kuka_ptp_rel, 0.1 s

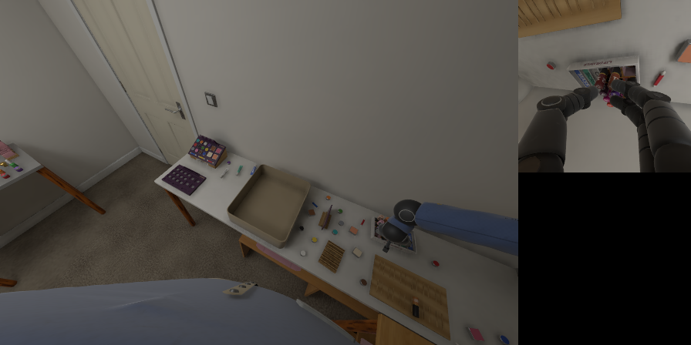R joints 77 56 -119 113 -65 -58 83, 636 -493 119, 40 -44 -80, 46 85 -24, 19, tips 0 -22 177, 15 20 178, -15 20 178. Torso joints 936. Base. Camera 130 17 968, 61 22 -76, 33 -95 -1

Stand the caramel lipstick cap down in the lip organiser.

PTP_REL {A1 0.88, A2 1.08, A3 0.51, A4 -0.36, A5 -1.36, A6 5.56, A7 -3.41}
GRIP(19.3)
